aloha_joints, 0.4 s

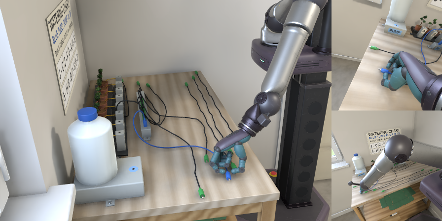R joints -79 69 -25 75 137 -19 -47, 426 554 867, 8 37 -92, 98 -20 0, 7, tips 18 31 107, 18 62 108, 6 44 74, -10 40 66, -21 39 60. Torso joints 772. Base. Camera 682 1354 1493, -9 -89 -44, -99 13 -5
[-1.384, 1.211, -0.433, 1.314, 2.389, -0.324, -0.816, 0.08, 0.018, 0.031, 0.107, 0.018, 0.062, 0.108, 0.006, 0.044, 0.074, -0.010, 0.040, 0.066, -0.021, 0.039, 0.060, 0.772, 0.000, 0.000, 0.000]

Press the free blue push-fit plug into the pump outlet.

[-1.387, 1.245, -0.440, 1.296, 2.383, -0.312, -0.791, 0.01, 0.018, 0.034, 0.107, 0.018, 0.055, 0.108, 0.006, 0.043, 0.074, -0.010, 0.040, 0.065, -0.021, 0.039, 0.060, 0.772, 0.000, 0.000, -0.001]
